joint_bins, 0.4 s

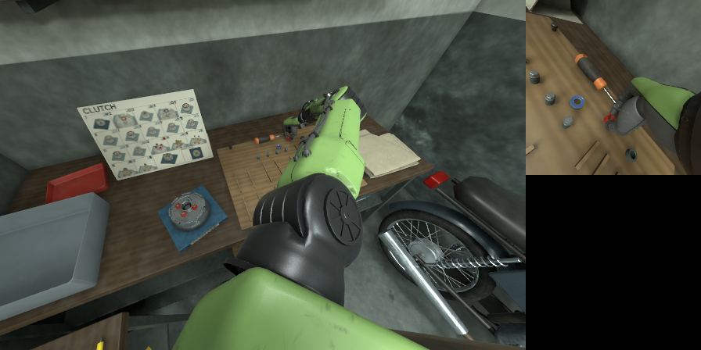R joints -54 85 42 34 103, 246 -766 32, 0 0 -100, 92 -39 0, 4, tips 15 32 124, 16 59 126, 7 43 70, -10 40 62. Torso joints 725. Base. Head -66 52. Camera 80 -69 623, 25 -56 -79, -91 -41 0

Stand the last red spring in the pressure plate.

128 129 126 132 129 0 128 128 128 128 128 128 128 129 126 128 128 127 128 128 128 128 128 128
